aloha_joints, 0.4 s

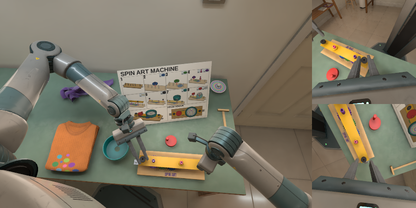R joints 61 48 -68 133 -104 102 -6, 441 -220 105, 0 1 -100, 100 -8 0, 43. L joints 79 39 -108 130 -88 41 -38, 328 6 79, -34 -58 -74, -86 50 0, 24. Torso joints 632. Base. Camera 217 -143 832, 43 27 -86, 52 -86 -2
[1.370, 0.677, -1.880, 2.276, -1.539, 0.711, -0.671, 0.19, 1.063, 0.845, -1.178, 2.323, -1.822, 1.785, -0.106, 0.33, 0.632, 0.000, 0.000, 0.000]

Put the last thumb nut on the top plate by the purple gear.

[1.363, 0.676, -1.885, 2.275, -1.561, 0.706, -0.666, 0.00, 1.063, 0.844, -1.178, 2.323, -1.822, 1.785, -0.106, 0.33, 0.632, 0.000, 0.000, 0.000]
